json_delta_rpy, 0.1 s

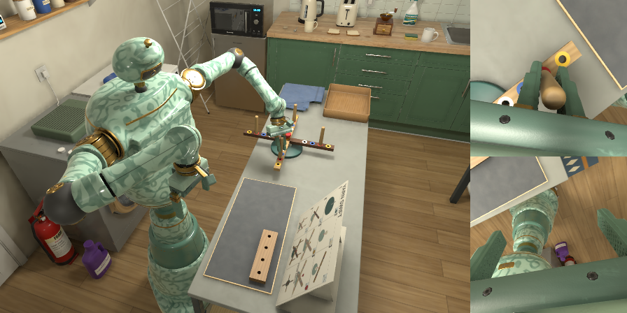R 370 -225 442, 0 0 -100, 0 -100 0, 110. L 348 446 141, 31 -25 -92, -61 -79 0, 18. Base. Camera 809 -682 1127, -41 64 -65, 86 52 -3

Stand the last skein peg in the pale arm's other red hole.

{"left": {"position": {"x": 0.0, "y": 0.0, "z": -0.5}, "grip": 0.15}}
